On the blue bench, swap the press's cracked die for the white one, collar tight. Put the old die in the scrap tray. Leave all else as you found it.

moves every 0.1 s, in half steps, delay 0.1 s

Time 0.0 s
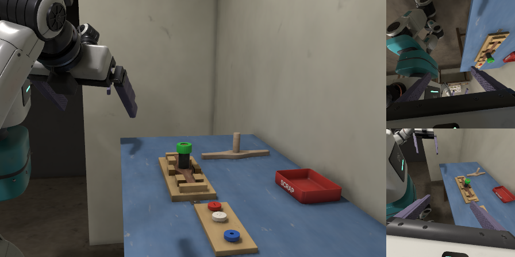C513 R459536424508560580599505487128e426559340 L422543532515564425598503522128e348538597

hold
B505500500
B518500500
B534500500
B545500501
B547500501
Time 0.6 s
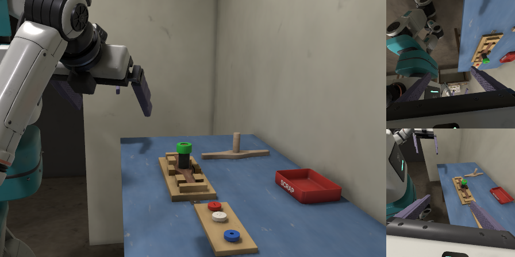C513 R469536427508560580599505486128e433559343 L431543535515564425598502522128e355538600

B540500500
B525500500
hold
hold
hold
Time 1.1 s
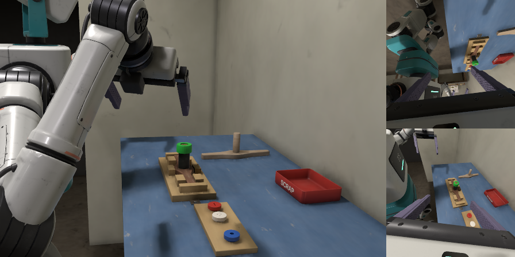C513 R483536432507560580599505487128e450559348 L445543540515564424598503522128e372538606

hold
hold
hold
R512512506494504502460 L512504489506504498460
R529524513485510503460 L525510477512510496460
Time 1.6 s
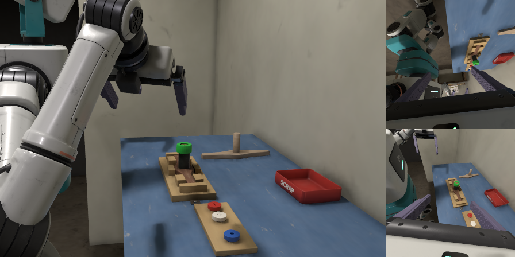C513 R483536432508561579599505486128e450559348 L445543540515564425598502522128e371538606

R547536521478516504460 L540516464518518497460
R555546525475520506500 L552518453524522495500
R560550526472524505460 L557518446530524493500
R560550526469524505460 L557518446529524492460e628480465
R560548526470522507476 L559518448527522493475e605460464
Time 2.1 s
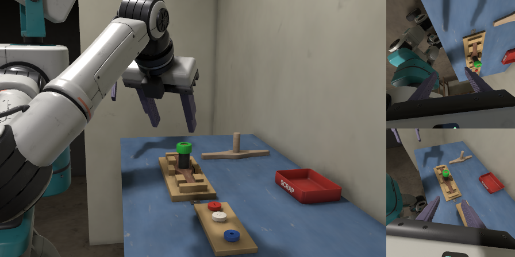C513 R496548439516578560595505469058e452540344 L458548528504579439600496502079e406546602

R556546524474522504500 L560520450527522493500e589442466
R546540519480518502500 L560520450529524492500e579436463
R533528515484514502500 L560518450526524491500e577434452
R519512509 L560516450526524491500e573436440
L560518450526524491500e563434437
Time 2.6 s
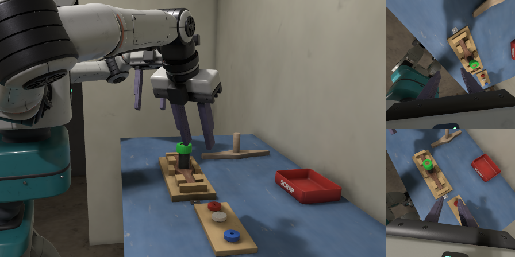C513 R509558444520590538588500453045e460505351 L475553513497592462597493477065e433530590

L561518448526524491500e561440427
L561516448526522491500e556442418
R501500502500500500500 L563516450527522493500e552452408
R500500500 L561518451524524492500e542456408
L554526456521522492500e531464416
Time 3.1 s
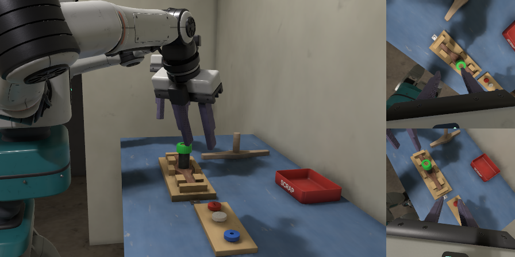C513 R509559444521590538588500453045e460504352 L492558500497599489589498454065e450514568

L544534466517516493500e522484435
L525538480508510497500
L508538494
L503524500499500498500
L500508500
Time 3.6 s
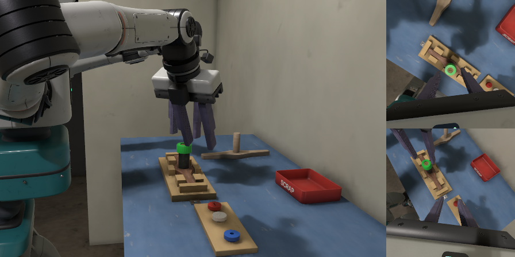C513 R509559444521590539588500453045e460504352 L499567494499600500583501444065e456511553

hold
hold
hold
L500510500
L500522500
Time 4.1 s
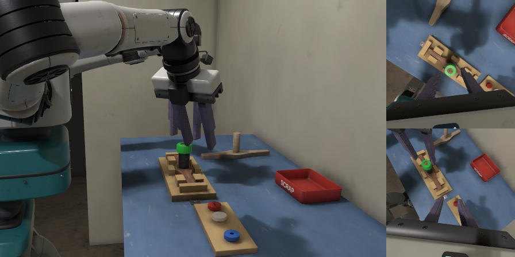C513 R509559444521590539588500453045e460504352 L499567494500600500583500445065e456511553

L498532501
L497534500
L499532498
L499526498
L497514500
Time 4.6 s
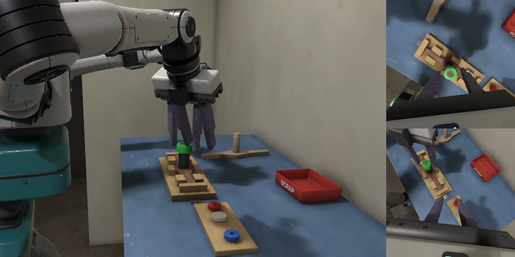C513 R509559444521590539588500453045e460504352 L499576494500600500583500445065e456515555

hold
L500500500
L502500499500500500460
L502500499500500500460
L500500500500500500460
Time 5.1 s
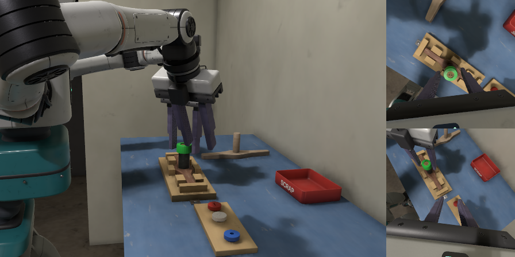C513 R509559444521590539588500453045e460504352 L499577493500600500583500445063e456516555

L500500500500500500460
L500500500500500500490
L500500500500500500490
L500500500500500500490
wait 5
L500500500500456500500
L500500500500412500500
L500500500500398500500
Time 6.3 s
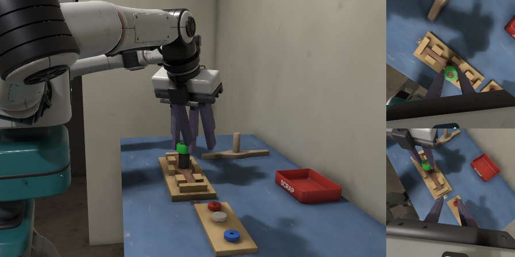C513 R509559444521590539588500453045e460504352 L499577493500600500590500457041e456516555

L500500500500398500500
L500500500500398500500
L498500501500396500500
L498500501500396500500
L498500501500398500500
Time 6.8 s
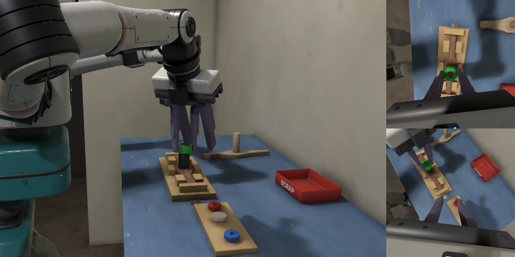C513 R509559444521590539588500453045e460504352 L499577493500600500586500551041e456514555

L500500500500398500500
L500500500500398500500
L500500500500396500500
L499500498500396500500e494480499
L499500498500398500500
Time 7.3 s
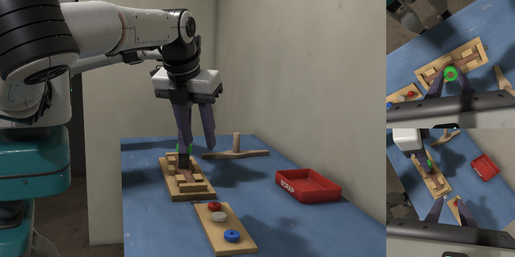C513 R509559444521590539588500453045e460504352 L499577494500600500504500600041e455511554

L499500498500398500500
L499500498500398500500
L499500498500398500500
L499500498500396500500
L500500500500396500500
